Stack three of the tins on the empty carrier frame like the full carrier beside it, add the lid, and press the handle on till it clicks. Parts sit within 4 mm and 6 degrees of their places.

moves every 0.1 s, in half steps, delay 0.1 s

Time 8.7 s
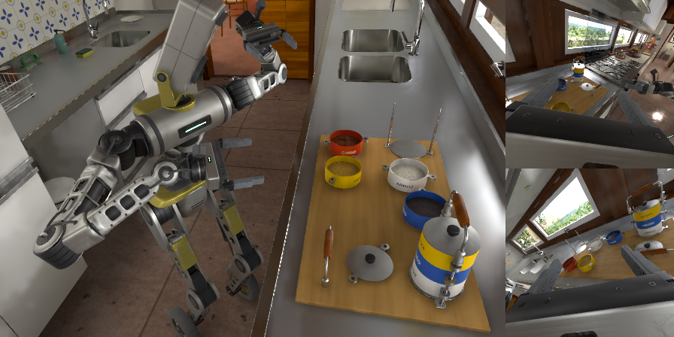C537 R490627438596511525521530407110e376647396 L511592523540516410409505460110e509644606

L572516481505496503500
L587522476508494507500
L597528475511490509500
L600536474511488509500
L600540474511488509500
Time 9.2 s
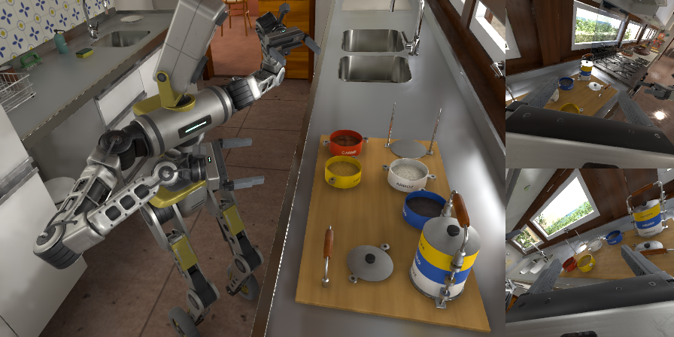C537 R490627438596511525521530407110e376647396 L535599516545525414411503455110e508642607

L598544478511490509500e516480493
L597548479513490510460
L594552480513488510460
L592556479511488509460
L590560480511490509460
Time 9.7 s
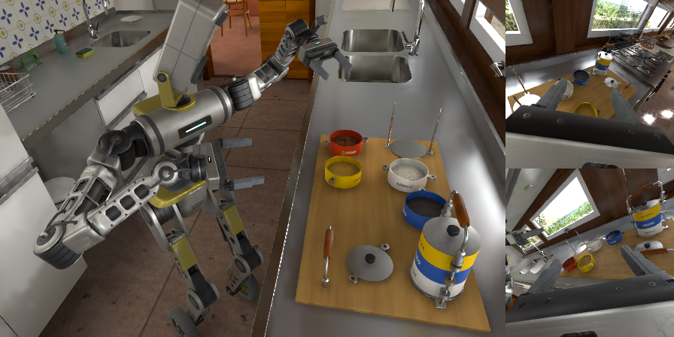C537 R490627438596511525521530407110e376647395 L558611511549538421415501447070e513637605

L587564480511490509460
L584568481511488509485
L581572482511488509500
L579574482509490508500
L574576482509490508500
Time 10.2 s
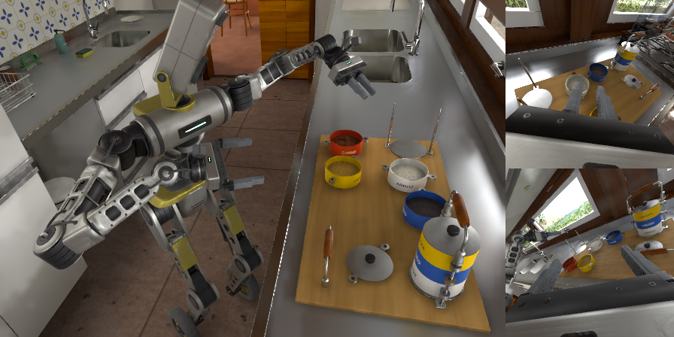C537 R490627438596511525521530407110e376647395 L581629506552550430420500440026e521632600

L571578483509490508500
L570580482509490508500
L570584482511490509500
L565584481509490508500
L558578481509492505500
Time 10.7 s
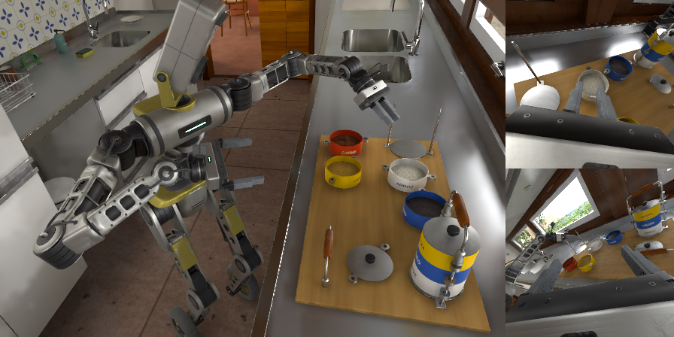C537 R490627438596511525521530407110e376647395 L600651501553560440426500433026e531631591

L550568483505494503500
L535548489
L519526493
L508512498
L505506499
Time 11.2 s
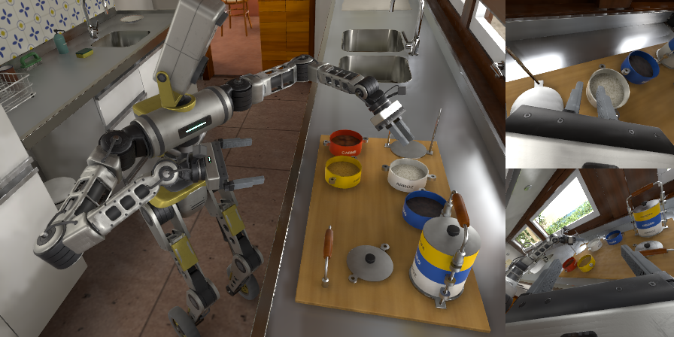C537 R490627438596511525521530407110e376647395 L610665498554563444428500431026e535632585

hold
hold
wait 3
L504508493
L508520486
L517536475
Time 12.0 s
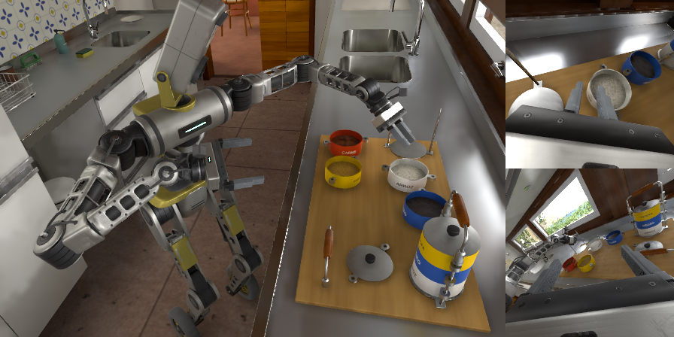C537 R490627438596511525521530407110e376647395 L611667496554563444428500431026e537633584

L523544470
L523544470502502501500e522506467
L519538476e518502471
L515526483
L512520488
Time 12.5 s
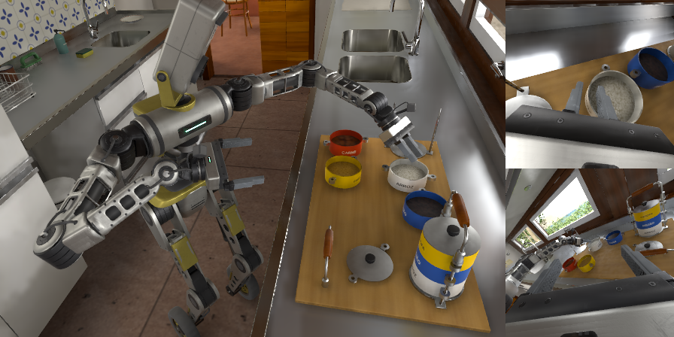C537 R490627438596511525521530407110e376647396 L616677490553563444427500431026e542635576

L506512494
hold
hold
L500500500500500500474
hold
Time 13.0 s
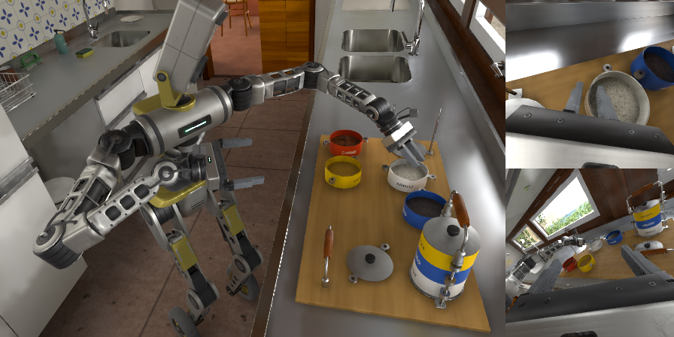C537 R490627438596511525521530407110e376647396 L617679489553563444427500431023e542635575

hold
hold
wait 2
L500486500
L501470503
L505442508
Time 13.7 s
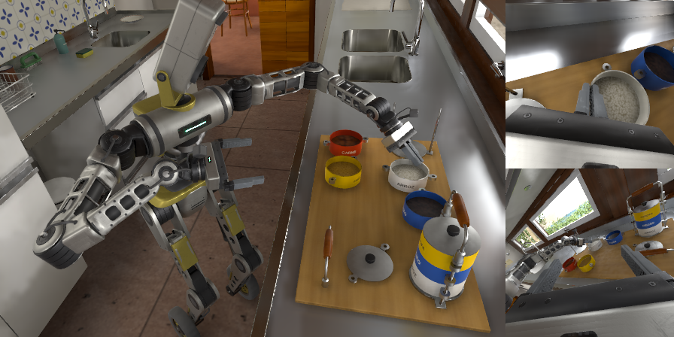C537 R490627438596511525521530407110e376647396 L618676489553564444427501431004e542635575

L507420516
L510404530497498501500
L513402541
L517406553
L520410559
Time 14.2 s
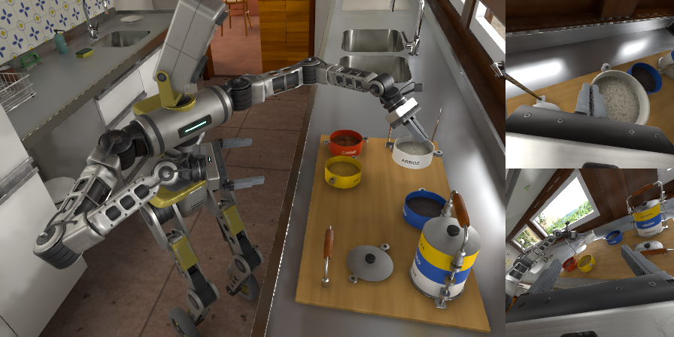C537 R490627438596510525521530407110e376647396 L621653498553563444428500431004e540631578

L522418567
L524426576500498500500
L529436583
L531446587
L532464585
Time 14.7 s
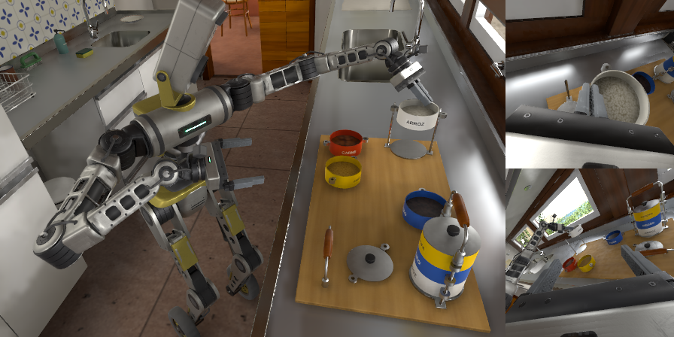C537 R490627438596511525521530407110e376647396 L627635516554564445428500431004e540629579

L530478577
L524490557
L516496535
L507500516
L501500505
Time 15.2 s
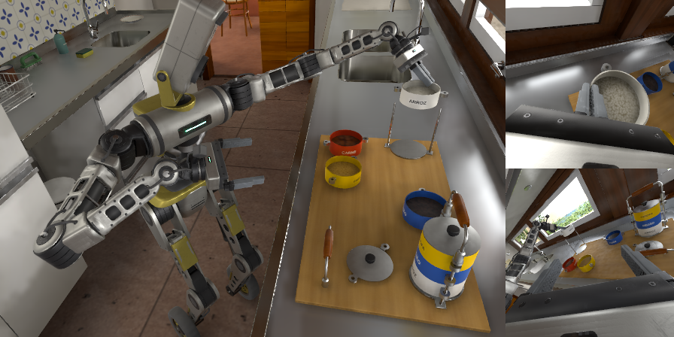C537 R490627438596511525521530407110e376647396 L633631532554563445428500430004e540628578

hold
hold
L500512500
L498526499
L500542500
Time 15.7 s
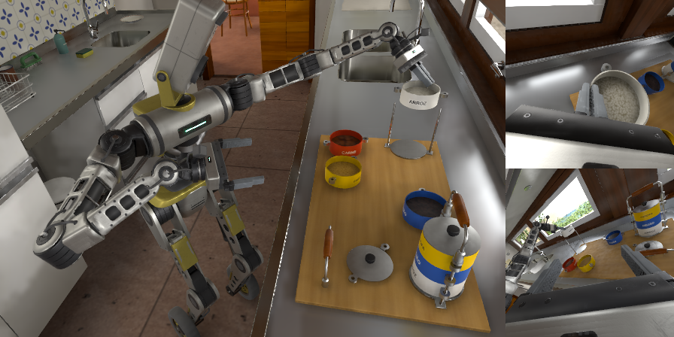C537 R490627438596511525521530407110e376647396 L633634532554564445428500430004e539628579

L500550500500500500500
L498546499
L498538499
L498542499
L499554502
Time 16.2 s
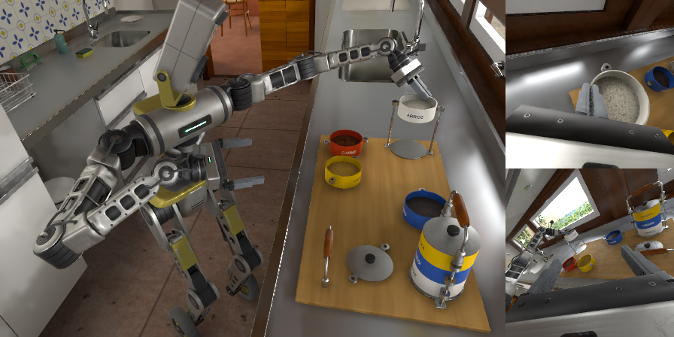C537 R490627438596511525521530407110e376647396 L633647532554564445428501430004e537631583

L499570502
L499582502
L500588500
L500586500
L499570502
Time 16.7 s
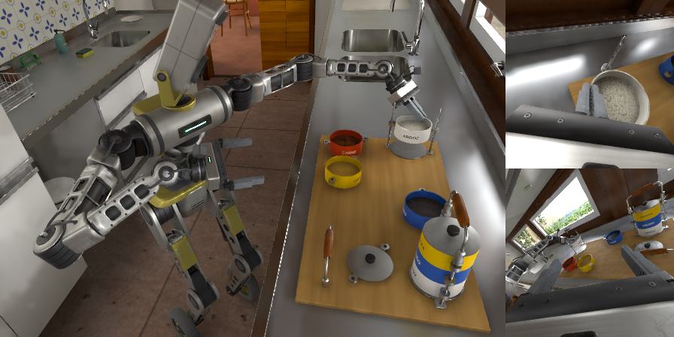C537 R490627438596511525521530407110e376647396 L633669532554563445428501430004e535632586

L497552501
L498534499
L498524499
L500510500
hold
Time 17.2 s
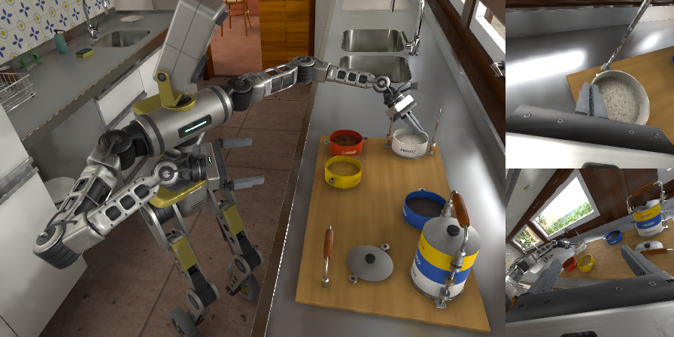C537 R490627438596510525521530407110e376647396 L633677532554563445428501430004e535633585

hold
L500504500500500500514
hold
hold
hold
hold
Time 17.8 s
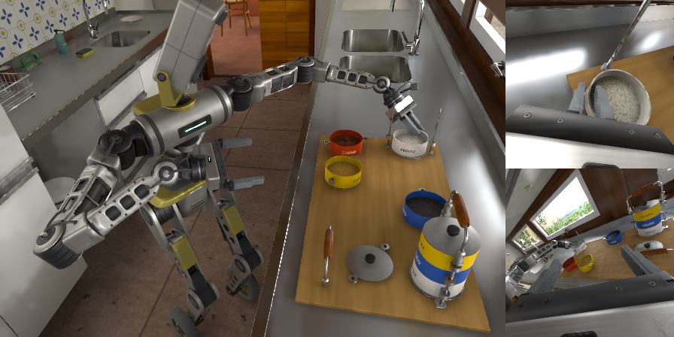C537 R490627438596511525521530407110e376647396 L633678532554563445428501430018e536633585

hold
L494490506
L487476511
L481456519
L479438520
L478418510
L476404493
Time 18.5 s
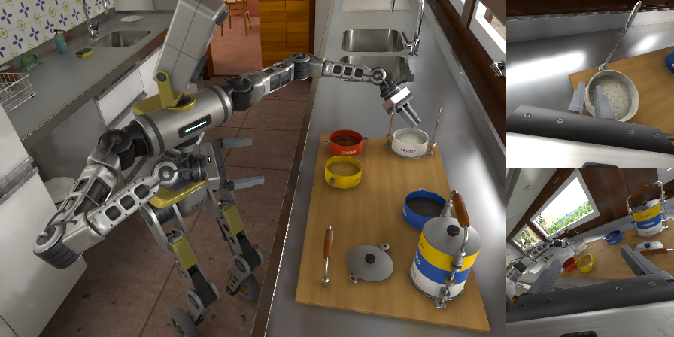C537 R490627438596511525521530407110e376647396 L629667536554563445429501430018e531630591

L475404471
L476412448500502500500
L473430425502506501500
L472446411503510499508
L471462401503516499500
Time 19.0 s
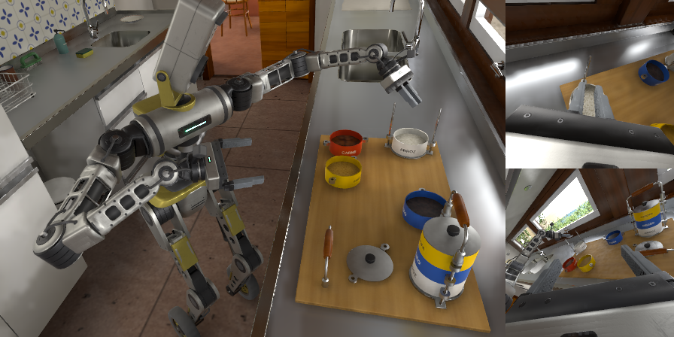C537 R490627438596511525521530407110e376647396 L622644523553564444427501432019e534630587

L469474397504520500500
L468488394504522500500
L467498393503524499500
L466508395503524499500e529502452
L465514397500522500500e525502452
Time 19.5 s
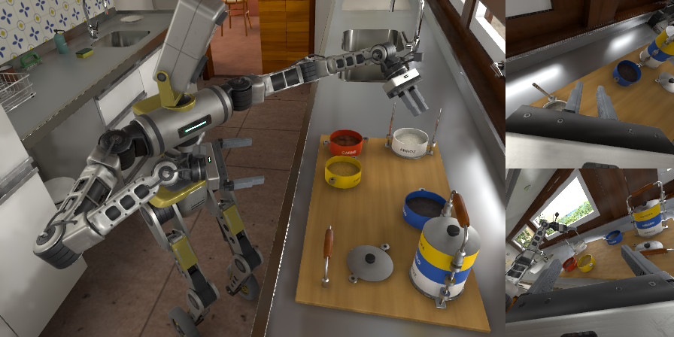C537 R490627438596511525521530407110e376647396 L614640495541566437415504448026e543632574

L462522397500522500500e524504453
L460532401499522502500
L458538404497522501500
L455544409496520502500
L452552413495520501500
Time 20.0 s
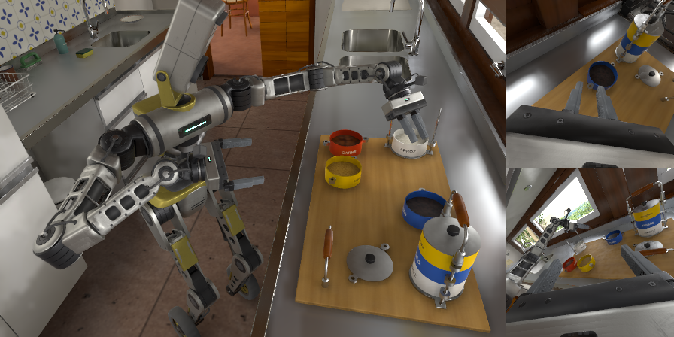C537 R490627438596511525521530407110e376647396 L603648468527566430406503466026e547635561

L451556419495520501500
L453558431496518502500
L459554445496514502500
L469542462497508501500
L480526479
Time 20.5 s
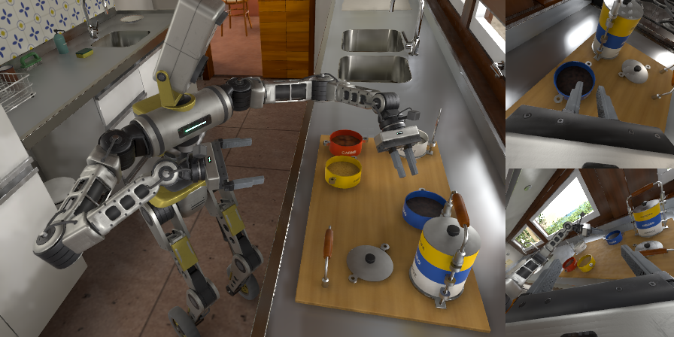C537 R490627438596511525521530407110e376647396 L591663449515563424402500481026e549641553

L491512492
hold
L502500501
hold
hold
hold
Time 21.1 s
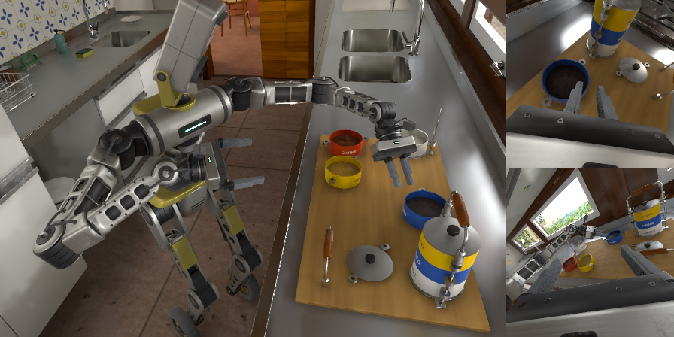C537 R490627438596511525521530407110e376647396 L589665448515563424402500481026e549641553

L501508494
L503520483
L504538470
L507548462
L506546464
L506536471
